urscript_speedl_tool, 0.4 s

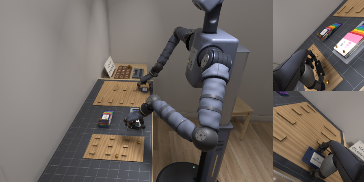R 73 774 1498, 0 100 0, -100 0 7, 67, tips 15 6 125, 23 88 126, 6 88 125, -9 40 66, -21 39 59. L -8 705 889, 0 100 0, 96 0 -28, 33, tips 15 -14 110, 15 -79 110, 6 -44 68, -10 -41 61, -22 -40 55. Base. Camera 802, 0 47 88, 100 0 0

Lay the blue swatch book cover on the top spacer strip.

speedl(in_tool([0.000, 0.000, 0.000, 0.00, 0.00, 0.00]), a=5) # right
rq_move(77) # right
set_thumb([0.000, 0.000, 0.000]) # right
set_index([0.000, 0.000, 0.000]) # right
set_middle([0.000, 0.000, 0.000]) # right
set_ring([0.000, 0.000, 0.000]) # right
set_little([0.000, 0.000, 0.000]) # right
speedl(in_tool([0.184, -0.052, 0.004, 0.00, 0.01, -0.42]), a=5) # left
rq_move(208) # left
set_thumb([0.000, 0.000, 0.000]) # left
set_index([0.000, 0.000, 0.000]) # left
set_middle([0.000, 0.000, 0.000]) # left
set_ring([0.000, 0.000, 0.000]) # left
set_little([0.000, 0.000, 0.000]) # left
set_base([0.000, 0.000, 0.000])
